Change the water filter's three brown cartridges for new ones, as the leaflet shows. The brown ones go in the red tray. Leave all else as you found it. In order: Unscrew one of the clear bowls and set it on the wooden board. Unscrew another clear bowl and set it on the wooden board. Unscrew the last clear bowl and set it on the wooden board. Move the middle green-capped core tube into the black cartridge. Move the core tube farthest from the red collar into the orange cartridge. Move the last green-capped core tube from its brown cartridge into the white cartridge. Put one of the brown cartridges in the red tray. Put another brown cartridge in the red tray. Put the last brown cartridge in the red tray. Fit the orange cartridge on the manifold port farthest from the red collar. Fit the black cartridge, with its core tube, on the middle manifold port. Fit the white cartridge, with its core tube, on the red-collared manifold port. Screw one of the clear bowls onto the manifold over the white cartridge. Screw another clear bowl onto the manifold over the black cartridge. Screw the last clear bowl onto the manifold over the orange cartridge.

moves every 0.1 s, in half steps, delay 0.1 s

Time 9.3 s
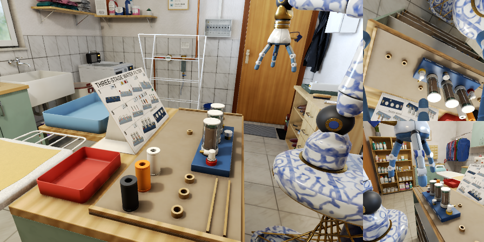C522 R599525483500600500469500405142t500418647i571541647m429541647e648481421

hold
R500496500
R500484500e500484500
R500468500e500466500
R500456500e500456500
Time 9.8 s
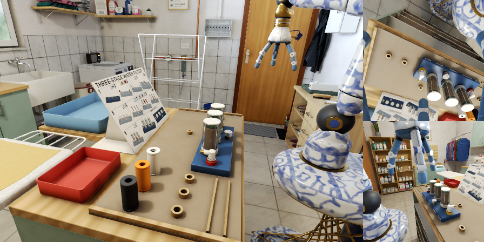C522 R599522483500600500469500405142t500418647i571541647m429541647e648477421

R500446500e499456502
R500448500e499458502
R500456500e499458502
R500460500e500458500
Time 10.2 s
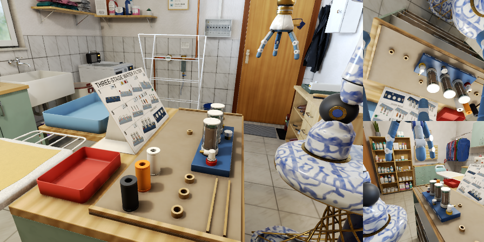C522 R600512483500600500469500405142t500418647i571541647m429541647e648470421

R500460500e500458500
R500460500e500458500
R500460500e500458500
R500466500e501458498
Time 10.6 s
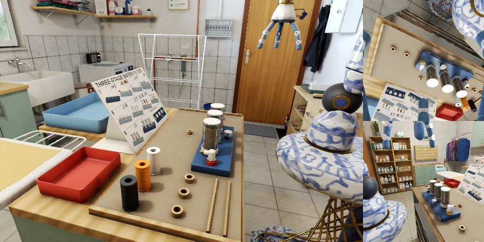C522 R600502483500600500469500405142t500418647i571541647m429541647e648459421

R500480500e501470498
hold
hold
hold
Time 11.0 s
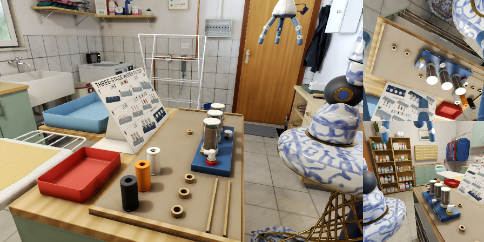C522 R599500483500600500469500405142t500418647i571541647m429541647e648455421

hold
hold
B500503500
B502510501
B504520502
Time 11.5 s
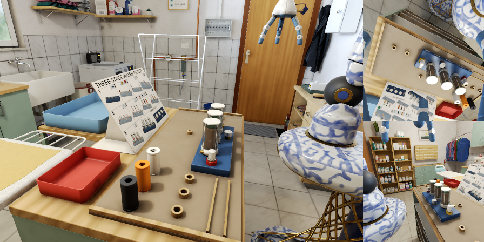C522 R599500483500600500469500405142t500418647i571541647m429541647e648455420

B506530502
B508539503
B509546504
B510551504
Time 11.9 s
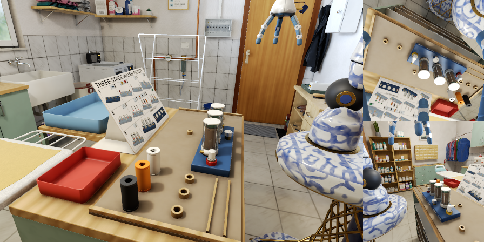C522 R592500469500600500470500405142t500418647i571541647m429541647e642455409

B510552504
B510552504
B509549504
B508543503
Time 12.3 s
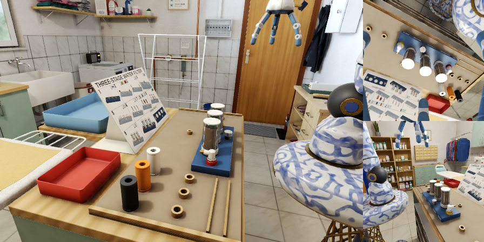C522 R580500448500600500471500404142t500418647i571541647m429541647e631455389

B507535503
B505526502
B503516501
hold
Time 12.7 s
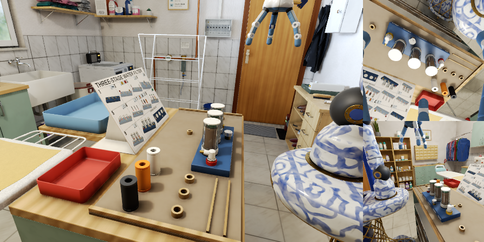C522 R573500435500600501471500404142t500418647i571541647m429541647e623455374

hold
hold
hold
R490514506500542500500t500502500i499499500m501499500
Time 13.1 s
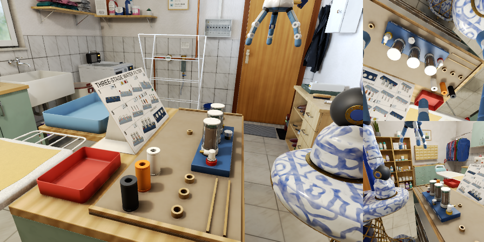C522 R573500435500600500471500404142t500418647i571541647m429541647e623455374

R481530514500582500500t500507500i494497500m506497500
R469546522500598500500t500512500i490494500m510494500
R461556529500600500500t500511500i490495500m510495500
R456566533500598500500t500509500i491495500m509495500
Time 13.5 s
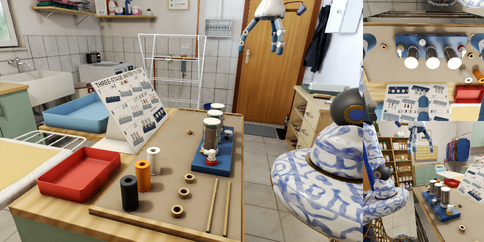C522 R568507438500600500423500436129t500428647i563536647m437536647e619455375

R454570534500598500500t500506500i491495500m509495500
R452570533502598501500t500504500i491494500m509494500
R452570533502600501500t500505500i491495500m509495500
R451572534502600501500t500507500i491495500m509495500
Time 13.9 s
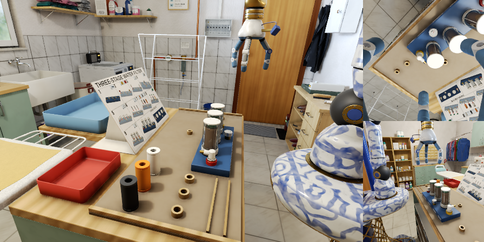C522 R557524447501600500401501514105t500437647i551529647m449529647e607455385

R451572534502598501500t500508500i490495500m510495500
R452572533502598501500t500508500i490494500m509494500
R453570531502598501500t500508500i492495500m508495500
R455564532502598501500t500508500i496497500m504497500
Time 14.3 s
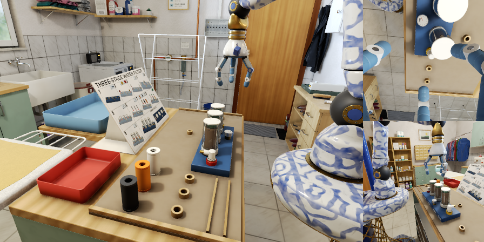C522 R546540454501600499437501577081t500447647i540523647m460523647e596457394

R460558530502600501500t500508500i497498500m503498500
R469546522502600501500t500504500
R478532515503592502500t500505500
R487516507503556502500t500502499i496498499m504498499
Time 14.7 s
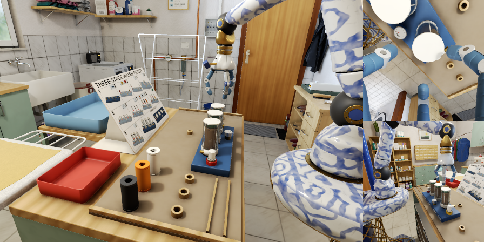C522 R539550459501600499496501600073t500453647i537521647m462521647e588460399

R496504503502520501500t500507499i491495498m509495498
Rt500502500i499499500m502499500
Ri503502500m497502500
R500500500500506500500
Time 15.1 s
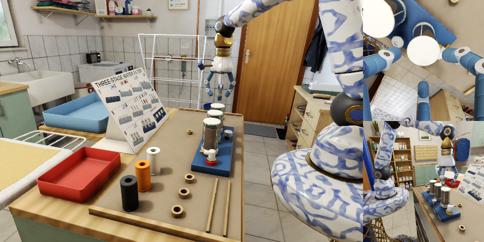C522 R538551459500600500513500599064t500458647i534519646m466519646e586461400

R500502500500546500500i503502500m497502500
R500502500500586500500
R500504500500606500500
R500504500500610500500
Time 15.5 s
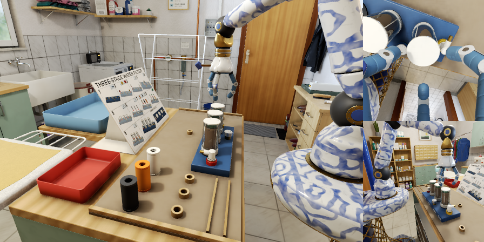C522 R538552459500600500562500578069t500457647i537521646m463521646e585461399

R500504500501610498500
R500502500501610498500
R500504500500610500500
R500504500502610501500
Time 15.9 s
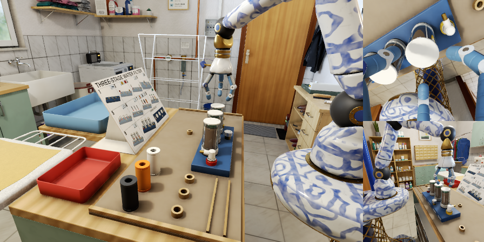C522 R538552459500600500600500507069t500457647i537521646m463521646e582462397

R500504500501608498500
R500504500501604498500
R499504502500584500500e495502497
R500502500500562500500
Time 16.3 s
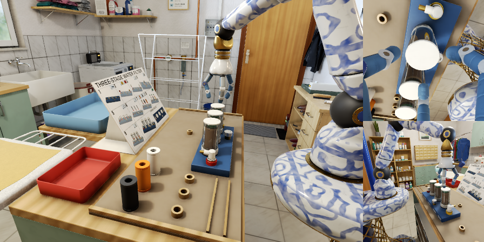C522 R538553459500600500578500437069t500457647i537521646m463521646e580462396

R500500500500550500500e485504489
R501504498501546498500e452516466
R503504499501550498500e414534445
R500502500501558498500e382562432
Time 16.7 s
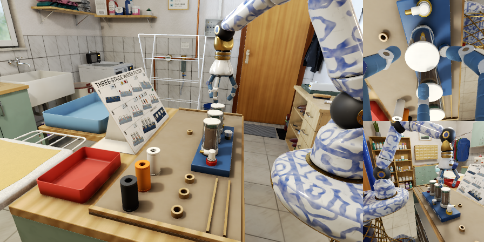C522 R539554459500600499549499413069t500457647i537521646m463521646e570466389

R501500503501562498500e361598433
R501500503502560501500e357632447
R496498503502536501500e407600473
R499500502500512500500
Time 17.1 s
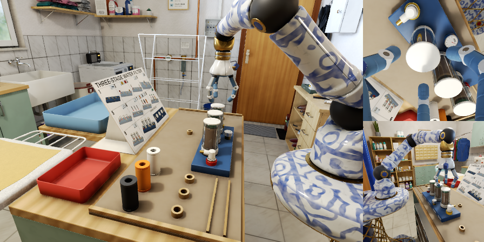C522 R538554459500600501512501401069t500457647i537521646m463521646e545488377

hold
hold
R500500500
hold
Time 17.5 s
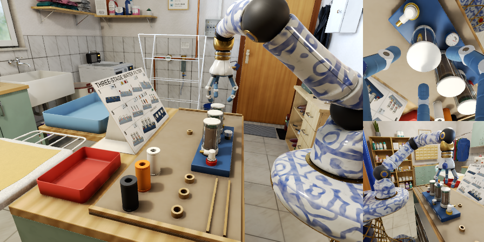C522 R538554459500600500511500401069t500457647i537521646m463521646e544488378

R500510500
R501528498
R501538498
R499540497
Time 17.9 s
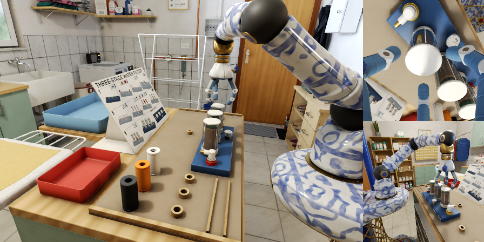C522 R538559459500600500511500401069t500457647i537521646m463521646e543490378

R500530500
R500514500
hold
hold
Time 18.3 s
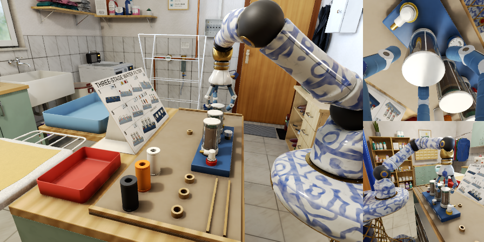C522 R538563459500600500511500401069t500457647i537521646m463521646e542491378

Rt500503500i498499500m502499500
Rt500509500i493496500m507496500
Rt500512500i490494500m510494500
Rt500503499i496498499m504498499
Rt500509497i488493496m512493496
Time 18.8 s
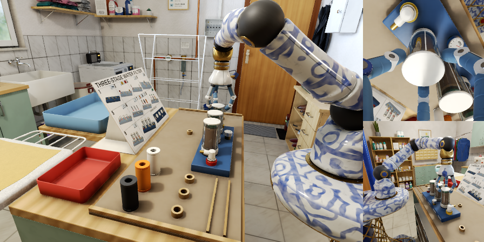C522 R538563459500600500511500401055t500466647i530517646m468518647e542491378

Rt500517494i480488492m522487491
R502500501500492500500t500521492i475486489m527484488
R500498500500456500500e508490502
R500498500500416500500
R500498500500396500500
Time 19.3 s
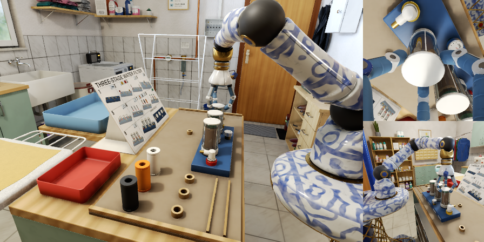C522 R538563459500600500533500406051t500467646i528516645m470518646e544488379

R500498500500392500500i477486490
R501498498500392500500
R501498498500392500500e531466510
R501498498498394499500
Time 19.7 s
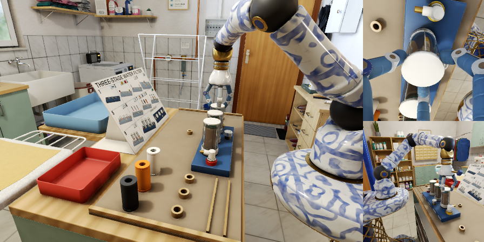C522 R538563459500600500591500459051t500466646i528516645m470517646e551480381

R503498499498394499500
R503498499500392500500
R503498499500392500500
R503498499500394500500
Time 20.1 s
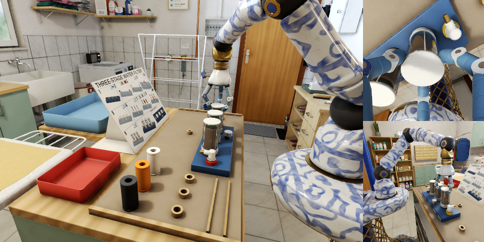C522 R538563459500600500593500537051t500466646i529515646m470517646e559473385

R503498499498394499500e530478517
R503498499498392499500i476488490m524484489
R503500499498392499500
R504498500498394499500
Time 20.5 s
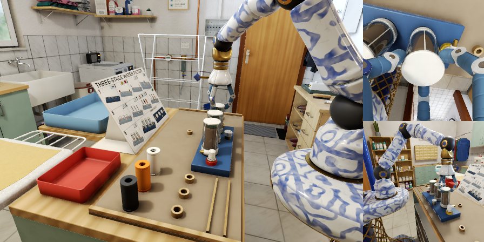C522 R538563459500600500537500593051t500466646i529515646m471517646e565469389

R504498500498394499500
R504500500498392499500e523490515
R504500500500392500500
R504498500498394499500
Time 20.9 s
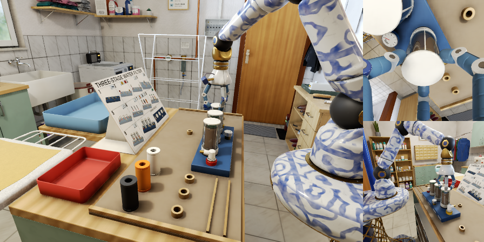C522 R538563459500600500459500591051t500466646i529515646m471517646e571466393

R503500502498394499500
R503500502498394499500
R503500502500394500500
R503500502498394499500i476488489m524483488e512496511
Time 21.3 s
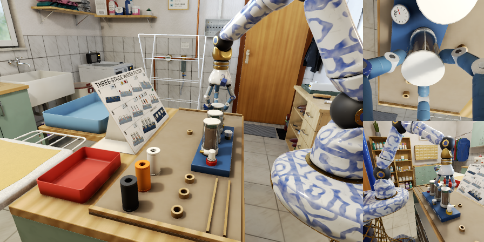C522 R538563459500600500410500543051t500466646i529516646m470517646e575465396

R503500502498392499500
R503500502500392500500
R503500502500394500500
R501500503498394499500
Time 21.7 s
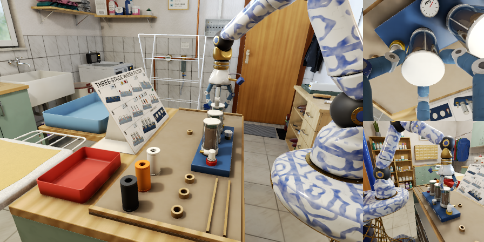C522 R538563459500600500410500455051t500466646i528516646m470517646e579463399

R501500503500392500500
R501500503500392500500
R499500502500394500500
R499500502500394500500e506500506
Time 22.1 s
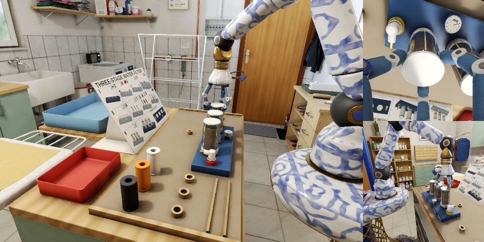C522 R538562459500600500470500405051t500466646i528516645m470517646e582463402

R500500500500400500500
R500500500500438500500
R500500500500478500500
hold
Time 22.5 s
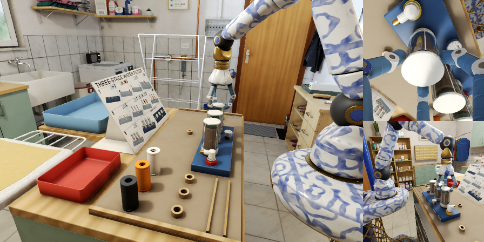C522 R538562459500600500527500404051t500466646i528516645m470517646e583463402

hold
Rt500515495i483490493m519487492
Rt500505499i494496498m507495498
Rt500499500i500501500m499500500
Rt500499500i501501500m499501500
Rt500499500i501501500m499501500
Rt500498500i501501500m499501500
Rt500495500i505503500m496502500
Rt500494500i506504500m496503500
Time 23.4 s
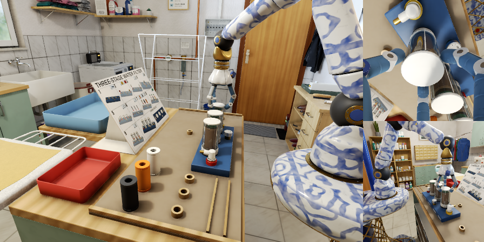C522 R538562459500600500527500404057t500463646i530518646m467518646e583463402

Rt500496500
Ri503502501
R500500500500508500500
R500500500500544500500
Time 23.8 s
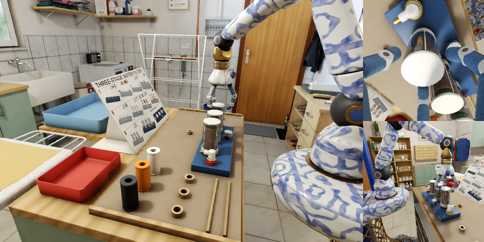C522 R538562459500600500526500404068t500458646i536521646m464521646e583463402

R500500500500584500500
R500500500500604500500
R500500500500606500500
R500500500501606498500
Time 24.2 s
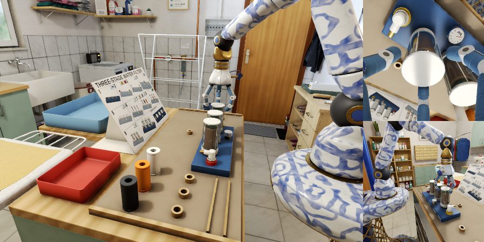C522 R538563459500600500475500403068t500458646i536521647m464521646e581463401

R500500500501608498500
R500500500500608500500
R502498501500606500500e483504486
R500498500500606500500
